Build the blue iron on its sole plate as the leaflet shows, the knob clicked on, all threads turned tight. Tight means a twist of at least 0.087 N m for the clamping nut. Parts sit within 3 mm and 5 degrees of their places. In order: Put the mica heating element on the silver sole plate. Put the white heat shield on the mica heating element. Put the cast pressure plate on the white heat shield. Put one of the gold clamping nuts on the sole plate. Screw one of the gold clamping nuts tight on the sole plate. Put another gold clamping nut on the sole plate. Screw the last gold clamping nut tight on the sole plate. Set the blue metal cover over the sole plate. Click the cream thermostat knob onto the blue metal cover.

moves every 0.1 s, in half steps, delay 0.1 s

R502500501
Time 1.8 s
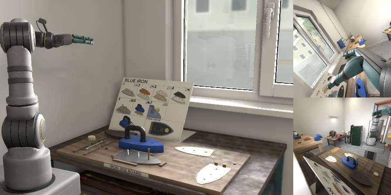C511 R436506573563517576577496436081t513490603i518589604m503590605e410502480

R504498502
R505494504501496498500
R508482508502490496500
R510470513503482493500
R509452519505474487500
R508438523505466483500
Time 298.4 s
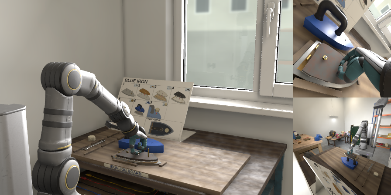C511 R491615546497600499580502560001t514528590i516545592m506538553e443529466

R503498499500632496500
R501498498500648496500
R498498499498630495500
R498498499498588495500
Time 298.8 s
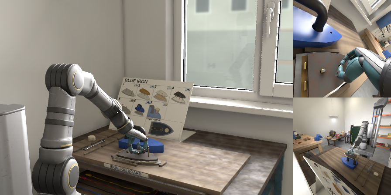C511 R491615545498600500600502496001t514528590i516545592m506538553e444532477

hold
hold
hold
Rt502505498i501494496m500500499
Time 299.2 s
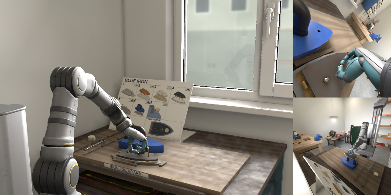C511 R491615545500600500597500476001t514528590i516545592m506538553e444534481

R499498502500502500500t502502499i501496497
hold
Ri501495497m500500501
R501500503t500501500i500497499
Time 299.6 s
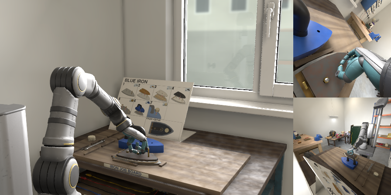C511 R491614545500600500597500475002t515528590i515546593m506538553e444534481

Rt499500500i500499500m500501500
Rt500499500i500501500m500500499
Rt500498500i500502499
Rt500497500i500502499
Rt500497500i500503499
Rt500496500i499507499m500499504
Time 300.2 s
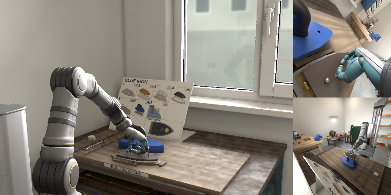C511 R491615546500600500597500475006t514525590i515549592m506538552e444534482

Rt500499501i499506500m500499505
Rt500501501m500500506
Ri500501500m500500505
Rm500500505
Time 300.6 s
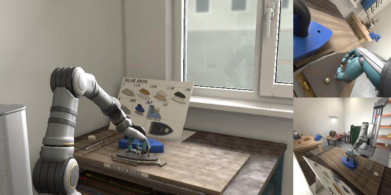C511 R491615546500600500597500475009t514524591i515554592m506537559e444534482

hold
hold
hold
R503500499500476500500
R504500502500432500500
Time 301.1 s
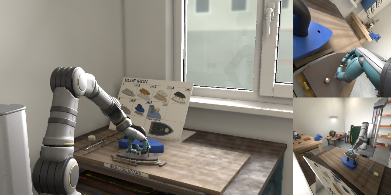C511 R491615546500600500597500477009t514524591i515554592m506537562e444534481

R504500502500390500500
R501498503502364501500
R499498502502364501500
R499498502502382501500
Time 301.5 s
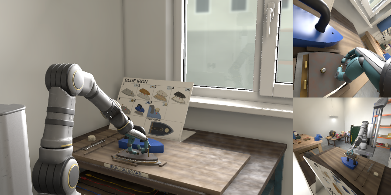C511 R491615546498600499593502536009t514524591i515554592m506537562e443530470

R501498503503402499500
R502498501503416499500
R504498502503422499500
R504498502501426498500
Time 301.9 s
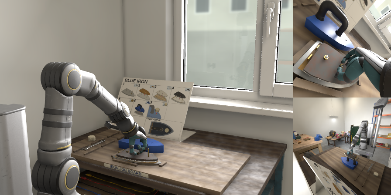C511 R491615546498600499565502576009t514524591i515554592m506537562e444529465

R506498502501426498500
R503496503503428499500
R500498504503422499500
R498496506504400500500
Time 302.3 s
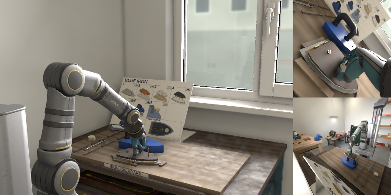C511 R491615546499600498532502595009t514524591i515554592m506537562e446529466

R497496507504376500500
R500496506504358502500
R500496506506348502500
R499498502506346502500
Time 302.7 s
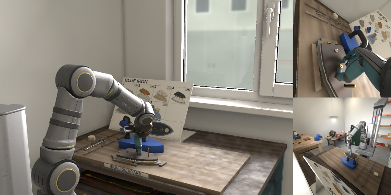C511 R491615547500600498467501594009t514524591i515554592m506537562e455532472

R498500499504354502500
R499500497504394502500
hold
hold
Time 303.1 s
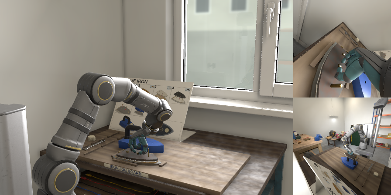C511 R490615547500600500417500556009t514524591i515554592m506537562e465539481

hold
hold
hold
Rt500503500i500497500
Rt500504500i500495500
